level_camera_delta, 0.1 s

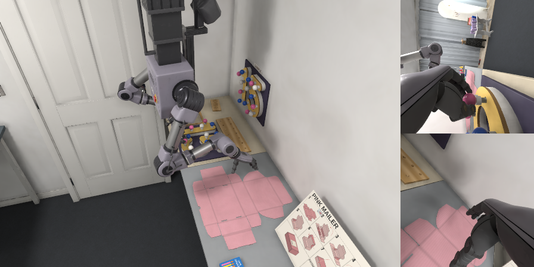R 213 1118 1069, 4 99 -11, 92 0 39, 96, tips 15 -12 123, 26 105 124, 5 106 125, -16 106 122, -40 102 103. L -126 1195 1402, 67 66 -34, 25 23 94, 22, tips 14 -27 124, 22 -64 126, 5 -65 125, -12 -42 56, -28 -39 51. Base. Camera 2082, -1 63 78, 100 2 0

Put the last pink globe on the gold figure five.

R500500500t500500500 L500504499500500500485t502479493i499512496m500508497r500500501l500500501 B500500500
